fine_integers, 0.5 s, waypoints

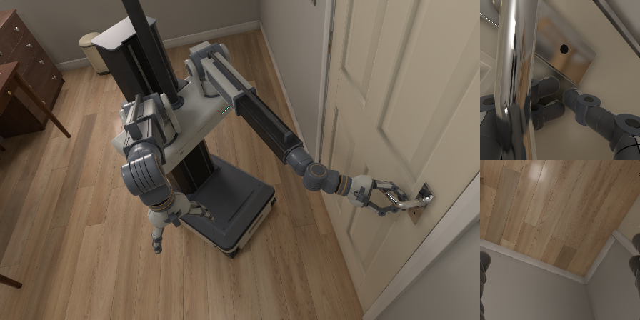R 502 -430 1066, 1 0 -100, 31 95 0, 126, tips 0 -75 146, 12 74 147, -12 74 147. L 900 1 946, 93 31 -20, 5 -64 -77, 0, tips 0 11 145, 12 -9 146, -12 -2 143. Camera 894 -534 1730, -48 42 -77, 78 60 -15
50191,-42957,106624,4862,30948,-19,12610,0,-7489,14559,1151,7363,14674,-1152,7363,14674,89987,121,94611,-19121,5714,-13318,0,0,1130,14534,1152,-851,14581,-1151,-228,14258

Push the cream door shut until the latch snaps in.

50313,-42811,106593,4809,30981,-83,12610,0,-7487,14560,1151,7361,14675,-1152,7361,14675,88269,1509,96132,-18807,8048,-9940,5510,0,3017,14539,1151,-3645,14621,-1151,-5203,14830
